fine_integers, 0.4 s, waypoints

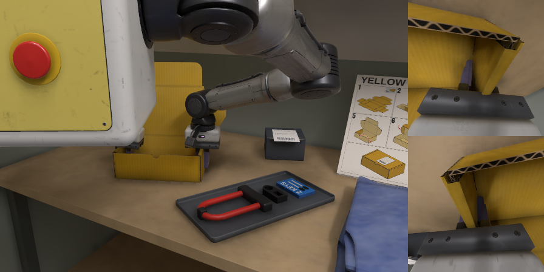R 515 -214 30, 0 0 -100, 12 99 0, 9. L 543 22 26, 2 15 -99, 12 98 15, 17. Base. Camera -415 -222 417, 95 1 -31, 0 -100 -1
51451,-21371,3008,1839,31326,0,909,54300,2169,2630,1829,31189,2315,1702,0,0,0

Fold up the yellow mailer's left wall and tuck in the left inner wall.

51406,-21456,3089,1854,31354,-37,0,54120,2367,1051,1836,31145,2602,1574,15,-5,3
